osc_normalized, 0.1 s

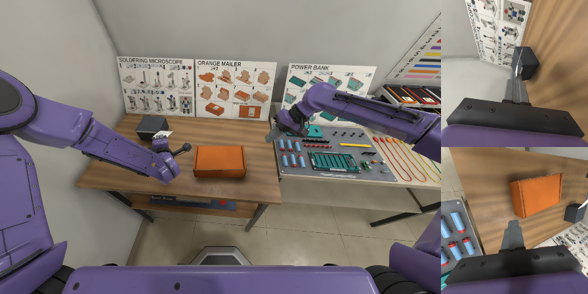R 530 -191 981, -1 50 -87, -1 87 50, 0. L 550 248 958, 88 38 -30, -33 2 -94, 0. Base. Head 0 52. Camera 126 0 1436, 62 0 -78, 0 -100 0

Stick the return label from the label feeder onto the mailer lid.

[0.000, 0.000, 0.000, 0.000, 0.000, 0.000, 1.00, -0.038, -0.140, 0.008, -0.001, 0.012, 0.009, 1.00, 0.000, 0.000, 0.000, 0.000, 0.000]
